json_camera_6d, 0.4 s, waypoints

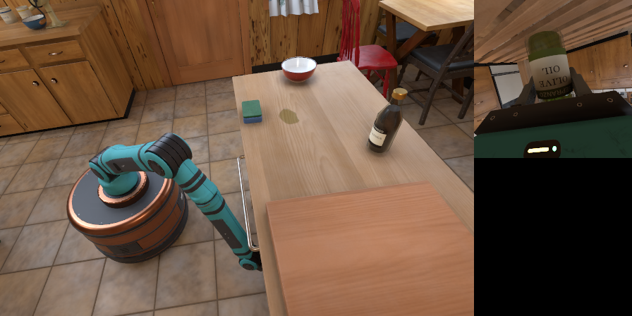R 258 502 1052, 91 42 5, 29 -71 64, 59. Camera 1480, -10 -69 -72
{"arm": {"position": [0.258, 0.502, 1.052], "rotation": [-0.303, 0.564, 0.768, 0.290, -0.713, 0.638], "gripper": 0.059}}

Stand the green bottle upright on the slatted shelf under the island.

{"arm": {"position": [0.264, 0.531, 1.083], "rotation": [-0.302, 0.570, 0.764, 0.291, -0.708, 0.643], "gripper": 0.049}}
